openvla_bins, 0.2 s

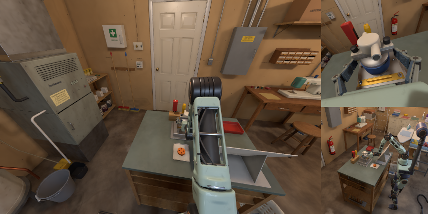R 215 111 900, 12 -18 98, 99 8 -11, 124. Base. Camera 741, 0 -83 -56

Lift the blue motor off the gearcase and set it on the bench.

128 128 128 128 128 128 155 128 128 128
